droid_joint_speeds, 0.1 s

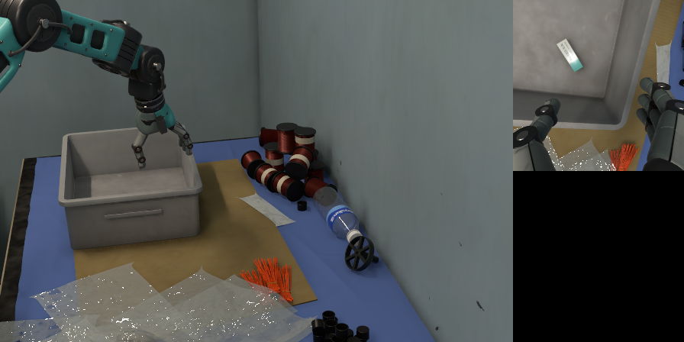R joints -42 51 75 -5 40 30, 486 451 180, 15 22 -97, 95 24 20, 85, tips 0 -50 122, 19 50 123, 0 50 123, -19 50 123. Camera 402 -1242 877, 15 90 -40, 98 -18 -3

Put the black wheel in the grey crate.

[0.39, -0.13, 0.39, -0.09, -0.69, 0.52, 0.16, 0.000, 0.000, 0.000, 0.000, 0.000, 0.000, 0.000, 0.000, 0.000, 0.000, 0.000, 0.000]
